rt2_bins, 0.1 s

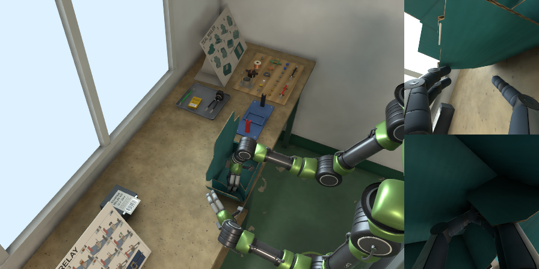R 603 -25 817, -5 55 -83, -58 66 47, 0, tips 0 2 140, 12 7 145, -12 4 145. L 611 95 888, 74 -65 -16, -38 -21 -90, 74, tips 0 46 145, 12 -45 147, -12 -45 146. Base. Camera 249 864 2243, 32 -58 -75, -88 -48 0

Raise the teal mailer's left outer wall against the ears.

0 127 128 127 131 123 141 255 128 128 128 128 128 128 128 128 128 129 126 128 135 123 119 107 128 128 128 128 129 129 128 128 128 128 128 128
